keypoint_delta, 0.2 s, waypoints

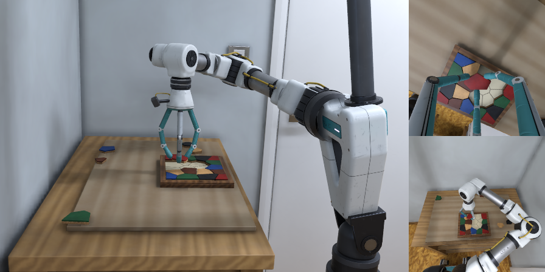R -59 400 1291, 0 100 0, -7 0 100, 41, tips 0 -27 199, 24 13 199, -23 13 199. Base. Camera 476, 1 25 97, 100 -4 0

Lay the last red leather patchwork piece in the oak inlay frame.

R546500534466500523533500476t500504499i495498499m506497498 B500501500
